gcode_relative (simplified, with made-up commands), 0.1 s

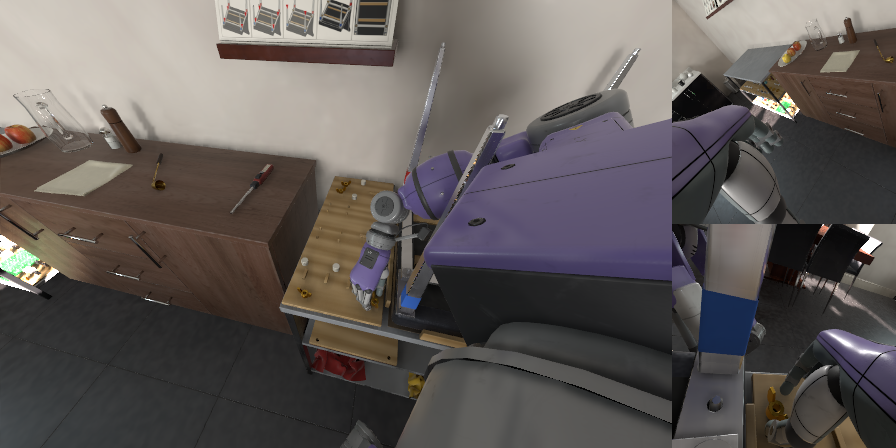R 243 -313 27, -20 0 -98, 1 100 0, 18, tips 15 24 124, 15 70 125, 7 43 74, -10 41 66. L 435 408 590, 0 0 -100, -100 0 0, 96, tips 15 12 123, 21 -106 124, 4 -106 125, -13 -107 122. Base. Head -50 45. Camera 150 -62 533, 45 -54 -71, -77 -64 0

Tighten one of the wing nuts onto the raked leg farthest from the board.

T1 G91 G1 X-0.4 Y-0.3 Z3.4 A0.0 B0.0 C0.0 S18.3
